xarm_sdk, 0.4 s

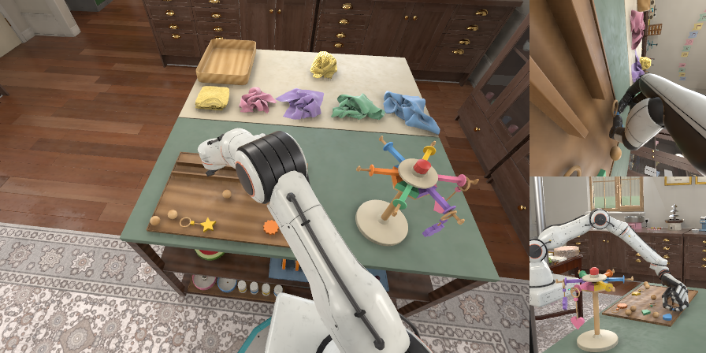R 671 312 801, 11 -73 -68, 99 14 0, 0, tips 24 53 153, 26 80 155, 9 63 89, -15 60 80, -31 59 73. Base. Camera 15 178 1587, 60 15 -79, 25 -97 0
arm.set_servo_cartesian([670.6, 311.7, 800.8, 179.9, 47.5, 98.1])
arm.set_gripper_position(0)
arm.move_thumb(24.1, 53.2, 153.3)
arm.move_index(25.9, 80.4, 155.3)
arm.move_middle(9.3, 63.3, 89.4)
arm.move_ring(-14.5, 60.0, 79.9)
arm.move_little(-31.0, 59.1, 72.7)
base.move(0.0, 0.0, 0.0)

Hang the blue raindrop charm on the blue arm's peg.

arm.set_servo_cartesian([681.0, 290.2, 879.3, 189.6, 43.4, 107.6])
arm.move_thumb(25.2, 58.9, 151.6)
arm.move_index(26.9, 74.4, 153.4)
arm.move_middle(9.3, 64.3, 88.4)
arm.move_ring(-14.5, 62.0, 78.9)
arm.move_little(-31.0, 59.1, 71.7)
